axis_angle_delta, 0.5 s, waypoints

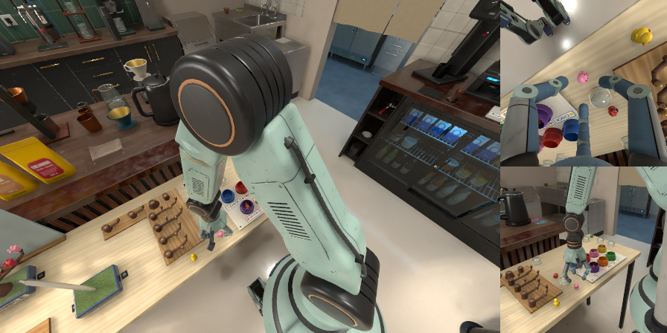R 297 149 73, 0 -1 -100, 85 53 0, 54, tips 0 -35 147, 30 17 146, -30 17 147. Base. Camera 36 170 754, 52 -34 -78, -54 -84 0

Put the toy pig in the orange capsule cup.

position: -0.1 -0.1 -1.6; rotation: 0.90 0.20 0.39 0.3; gripper: 4.4; thumb: 0.0 0.5 0.0; index: -0.4 -0.2 0.0; middle: 0.5 -0.3 0.0
base: 0.0 0.0 0.0
